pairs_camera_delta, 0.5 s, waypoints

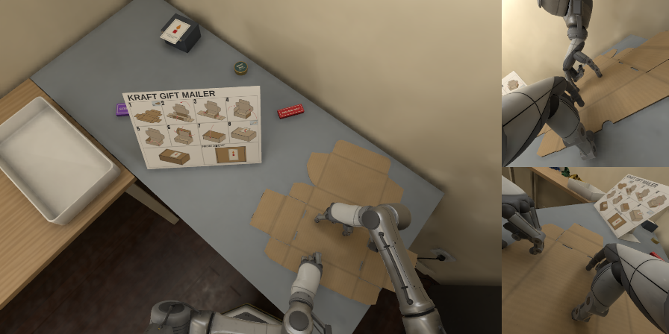R 267 201 998, -7 50 86, -87 -46 19, 57, tips 10 0 134, 16 99 135, 7 47 77, -11 43 69. L 191 324 957, 12 6 99, -32 95 -2, 36, tips 14 -12 121, 17 -82 123, 7 -47 81, -11 -44 72. Base. Camera 1026, -2 -35 -93

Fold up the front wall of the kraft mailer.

R: position x=+0 y=+9 z=+11 rotation rx=-0.2 ry=-0.1 rz=+0.6 grip=-15 thumb thumb_x=+1 thumb_y=+11 thumb_z=+1 index index_x=+1 index_y=-8 index_z=+1 middle middle_x=+0 middle_y=+0 middle_z=-6 ring ring_x=+0 ring_y=+1 ring_z=-6 | L: position x=+1 y=-9 z=-8 rotation rx=+5.1 ry=+1.6 rz=-1.2 grip=-13 thumb thumb_x=+3 thumb_y=-14 thumb_z=+1 index index_x=+0 index_y=+0 index_z=+0 middle middle_x=+1 middle_y=+0 middle_z=+0 ring ring_x=+0 ring_y=+0 ring_z=-1 | base forward=+0 left=-1 turn_left=+0.0
